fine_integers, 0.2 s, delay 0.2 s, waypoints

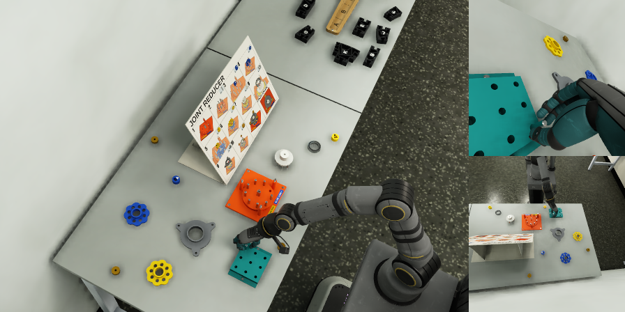R 517 119 41, 0 0 -100, 86 51 0, 14, tips 13 26 105, 18 52 105, 3 53 106. Base. Camera 342 688 1598, 20 -47 -86, -89 -46 4
51719,11851,4080,-15605,-27249,-27,1423,1263,2591,10459,1784,5239,10514,325,5308,10558,0,0,0

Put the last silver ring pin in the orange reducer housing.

51760,11812,3928,-15621,-27254,-40,345,1263,3191,10459,1784,4839,10514,325,4708,10558,-6,45,10
